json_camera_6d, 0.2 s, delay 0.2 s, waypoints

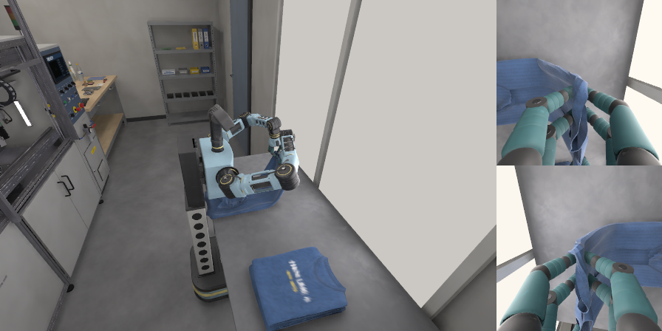R 234 19 1327, 15 80 58, -95 28 -13, 1, tips 18 -7 131, 19 11 131, -19 14 130, -19 -3 131. L 183 -68 1457, 15 80 59, 95 -28 13, 1, tips 18 7 131, 19 -10 131, -19 -5 132, -19 11 131. Base. Camera 1810, 1 -83 -56
{"right": {"position": [0.234, 0.019, 1.327], "rotation": [0.269, 0.534, -0.801, -0.952, 0.277, -0.134], "gripper": 0.001, "thumb": [0.018, -0.007, 0.131], "index": [0.019, 0.011, 0.131], "middle": [-0.019, 0.014, 0.130], "ring": [-0.019, -0.003, 0.131]}, "left": {"position": [0.183, -0.068, 1.457], "rotation": [-0.267, -0.539, 0.799, 0.952, -0.277, 0.132], "gripper": 0.001, "thumb": [0.018, 0.007, 0.131], "index": [0.019, -0.010, 0.131], "middle": [-0.019, -0.005, 0.132], "ring": [-0.019, 0.011, 0.131]}, "base": [0.000, 0.000, 0.000]}

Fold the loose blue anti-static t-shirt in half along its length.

{"right": {"position": [0.227, 0.015, 1.322], "rotation": [0.269, 0.532, -0.803, -0.950, 0.284, -0.130], "gripper": 0.000, "thumb": [0.018, 0.021, 0.112], "index": [0.019, -0.030, 0.101], "middle": [-0.019, -0.024, 0.104], "ring": [-0.019, 0.034, 0.099]}, "left": {"position": [0.176, -0.073, 1.452], "rotation": [-0.268, -0.537, 0.800, 0.951, -0.280, 0.130], "gripper": 0.000, "thumb": [0.018, -0.020, 0.112], "index": [0.019, 0.030, 0.100], "middle": [-0.019, 0.035, 0.097], "ring": [-0.019, -0.029, 0.101]}, "base": [0.001, 0.000, 0.000]}
